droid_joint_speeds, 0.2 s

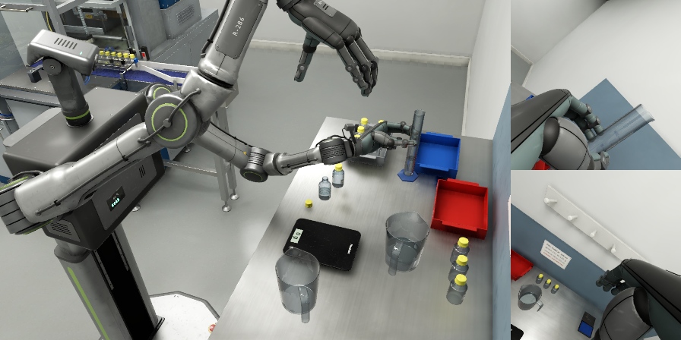R joints 119 4 39 12 -116 29, 708 68 681, 0 0 -100, 100 0 0, 114, tips 18 -13 147, 25 124 148, 5 125 149, -15 125 145, -33 123 122. L joints 33 25 91 -36 -54 137, 855 489 289, 100 -2 -2, -2 -100 -5, 25, tips 18 -34 148, 28 -76 149, 7 -76 149, -12 -51 67, -26 -49 61. Torso joints 807. Camera 896 -684 1073, -35 70 -62, 92 39 -8

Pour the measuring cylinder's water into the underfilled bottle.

[0.00, 0.00, 0.00, 0.00, 0.00, 0.00, 0.00, 0.000, 0.000, 0.000, 0.000, 0.000, 0.000, 0.000, 0.000, 0.000, 0.000, 0.000, 0.000, 0.000, 0.000, 0.000, -0.39, 0.07, 0.59, -0.20, -0.19, -0.54, 0.91, 0.000, 0.000, 0.000, 0.000, 0.000, 0.000, 0.000, 0.000, 0.000, 0.000, 0.000, 0.000, 0.000, 0.000, 0.000, 0.000]
